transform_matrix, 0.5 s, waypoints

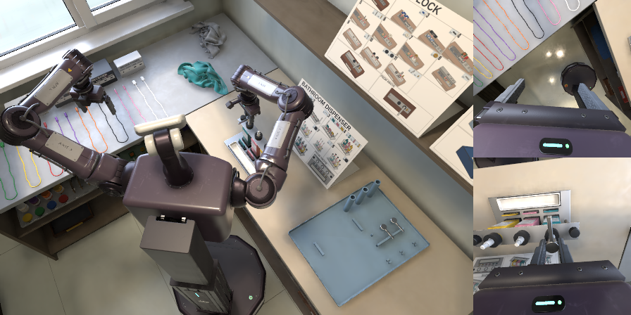R 563 -126 979, 0 0 -100, 77 63 0, 24. L 399 444 1179, 0 0 -100, 0 -100 0, 110. Base. Camera -359 -270 2190, 50 12 -86, 13 -99 -6
right matrix: -0.633 0.775 0.001 0.563 0.775 0.633 -0.001 -0.126 -0.001 0.000 -1.000 0.979; gripper: 0.024
left matrix: 1.000 0.001 -0.002 0.399 0.001 -1.000 -0.002 0.444 -0.002 0.002 -1.000 1.179; gripper: 0.110
base: 0.000 0.000 0.000

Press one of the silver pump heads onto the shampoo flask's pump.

right matrix: -0.632 0.775 0.000 0.562 0.775 0.632 -0.002 -0.127 -0.002 -0.001 -1.000 0.969; gripper: 0.000
left matrix: 1.000 0.001 -0.002 0.398 0.001 -1.000 -0.001 0.444 -0.002 0.001 -1.000 1.179
